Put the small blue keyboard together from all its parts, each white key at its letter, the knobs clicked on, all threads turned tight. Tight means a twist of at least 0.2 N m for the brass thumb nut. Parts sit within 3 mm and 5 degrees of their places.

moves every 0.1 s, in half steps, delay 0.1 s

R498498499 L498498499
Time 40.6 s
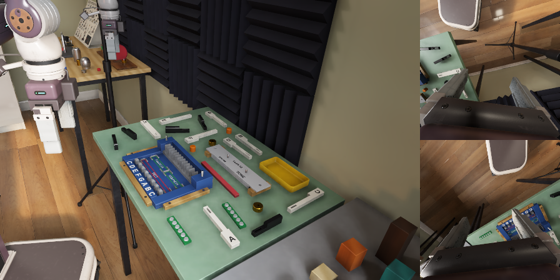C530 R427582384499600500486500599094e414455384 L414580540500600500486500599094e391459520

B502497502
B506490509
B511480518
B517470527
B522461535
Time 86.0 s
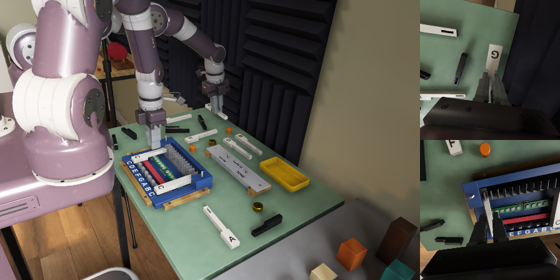C530 R464623445501600500553500415017e457505413 L514624519511599506584488553012e458536480

R549484430500546500500 L468464420493462506500
R565496409500560500510 L458484394490450507500
R573498397500566500500 L450494381490444509500
R575500391500570500500 L446498375490440509500
R576500389498572499500 L447498373491440509504
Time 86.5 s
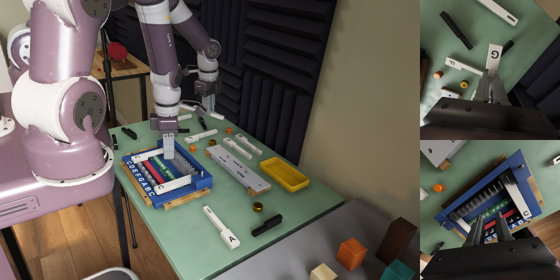C530 R479619425500600501508501400027e465497402 L504617495504600503557495582012e456516469

R577500387498572499500 L447498373495438506500
R578500390498572499500 L448498376496440505500
R578500390496572498500 L446500375497438503500
R576500389496572498500 L448500376497438501500
R572502392498568499500 L447500378498438499500
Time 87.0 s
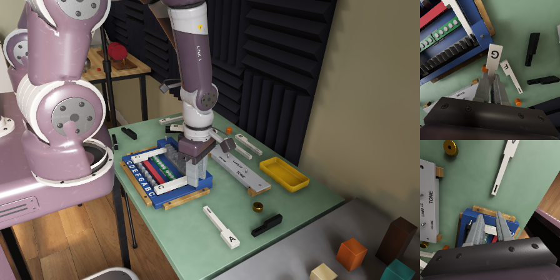C530 R499619396500600500445500417027e481495385 L491617462500600501504499600012e452504452

R565506404498562499500 L449498379497440501500
R551514426496548498500 L452500382497442501500
R531526455497530497500 L452504391497446501500
R514528478497514497500 L463512416497458501500
R505520494 L475520447497474501500
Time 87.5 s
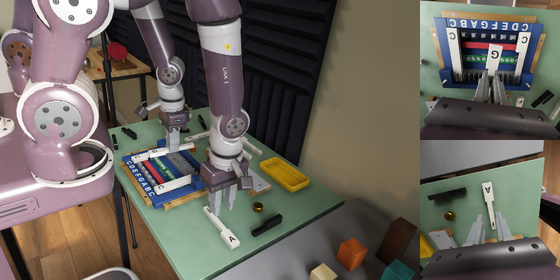C530 R512623377500600500415500447027e492498371 L479618432500600501454499589012e447498434

R500510500 L487522475497486501500
L493518490
L496510498500498500500
hold
L498498499
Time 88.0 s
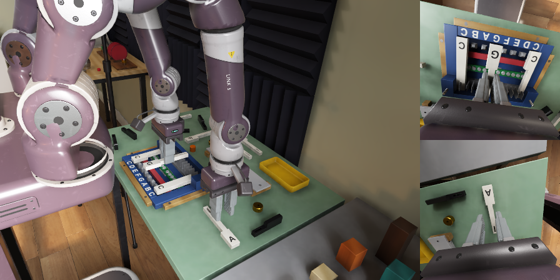C530 R513626377500600499415500448027e494501371 L477622427499600500446500584012e448501429

hold
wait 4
R497498503 L497500503
hold
hold
hold
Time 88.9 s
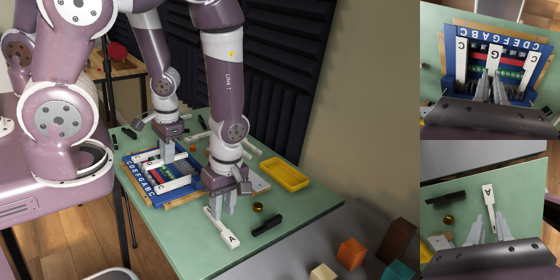C530 R513626377500600499415500448027e494501372 L477622427500600500446500584012e448501429

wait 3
R496502500 L497502501
R493508501 L497506501
R493522501 L497512501
R493532501 L499518502
R496534500 L499522502
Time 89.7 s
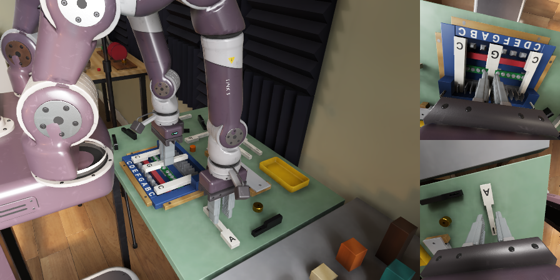C530 R512629377500600499415500448027e495503372 L476624427499600500446500584012e449503429

R497530501 L497522501
R497516501 L497520501
R497504501 L498518499
R498500499 L498510499
L497504501
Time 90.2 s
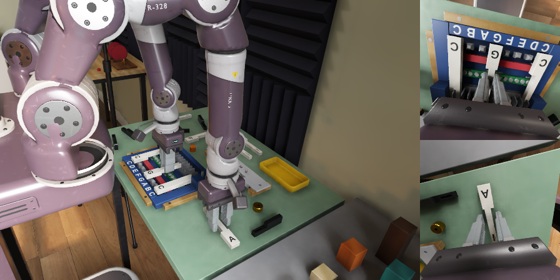C530 R511635377500600500415500448027e499508374 L477630427500600500446499584012e452507429

hold
R497498501
hold
hold
R497498501500500500482 L497500501500500500510
L497500501500500500505
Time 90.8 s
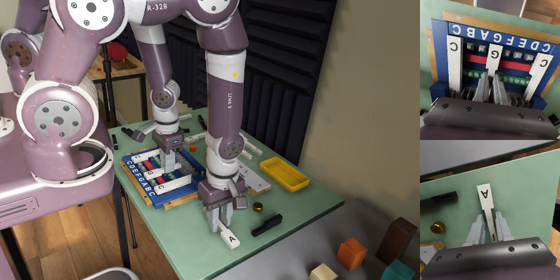C530 R511635377500600500415500448027e499508374 L477630427500600500446500584012e452508429

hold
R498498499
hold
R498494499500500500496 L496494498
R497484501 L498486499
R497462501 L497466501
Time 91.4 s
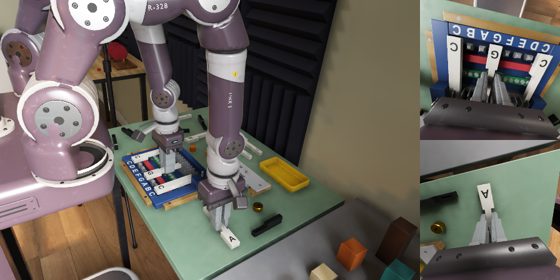C530 R511634377500600500415500448012e499508373 L477630427500600500446500584017e452507429

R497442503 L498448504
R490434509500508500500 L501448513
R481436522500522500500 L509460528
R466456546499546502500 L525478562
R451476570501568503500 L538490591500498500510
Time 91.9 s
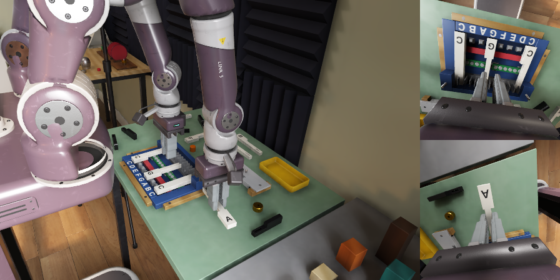C530 R509620380501600499409501458012e490496372 L478619431500600500446500584017e447500432

R440492585502582501500 L546498613
R433498591502590501500 L547500620500498500500
R431498592502592501500 L549500621
R431498590504592502500 L549498621503498499500
R432500588504592502500 L549500621503496499500
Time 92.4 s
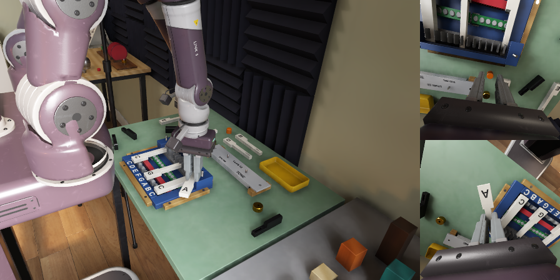C530 R493618402501600499406501534012e478494386 L491618461499600499445501583027e451504449

R434504584503586503500 L546504613
R447510569503570503500 L536514591
R463518549501550503500 L526522564
R478520525502528501500 L514526533
R490520509 L506524511
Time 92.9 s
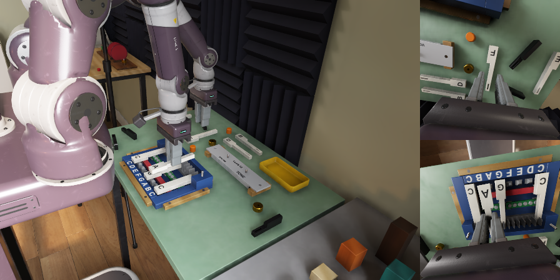C530 R481621420500600499444501583012e469497398 L501622486499600499443500582027e456514464

L500514500
R498504499 L499504497
L499500497
hold
hold
hold
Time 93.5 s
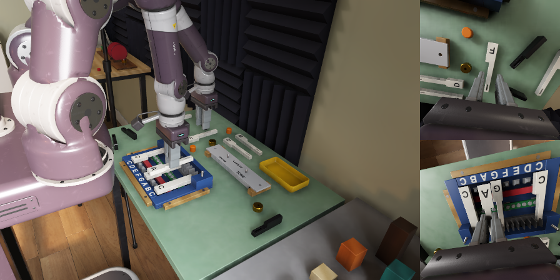C530 R480623421500600500445500584012e469499401 L501625486500600500443500582027e457517465

hold
hold
hold
R499500497 L499498497
hold
hold
R501498498 L499498497
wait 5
R496500498 L498504499500498500500
R495504498500502500500 L498510499
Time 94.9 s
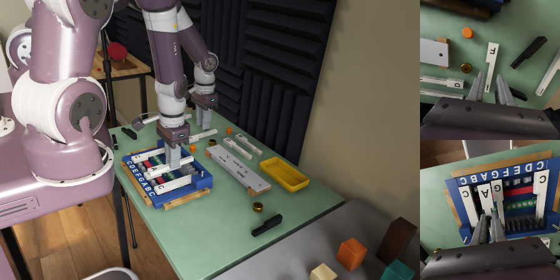C530 R480623420500600500445500584012e470499401 L501625486500600500443500582027e457517465

R495512498 L497522501
R496518498 L497534501
R498522499 L498534499
R498522499 L498528499
R499520497 L499518497
